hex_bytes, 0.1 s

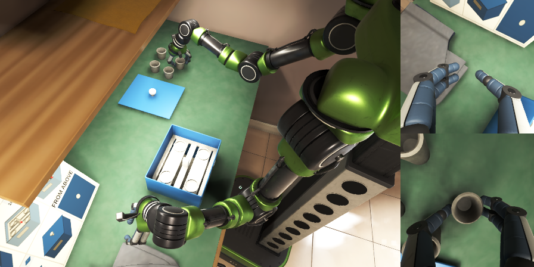R -27 897 1089, 13 94 31, 91 -24 34, 47, tips 0 -34 145, 12 31 147, -12 29 147. L -134 792 207, -46 88 -11, -21 1 98, 30, tips 0 24 145, 12 -23 147, -12 -23 146. Base. Camera 934, 7 81 58, 100 -9 0

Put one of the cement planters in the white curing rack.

800800800800800800C328008647F08007D28008007CA801800800800800800800C47800800800800800800800800800800800800
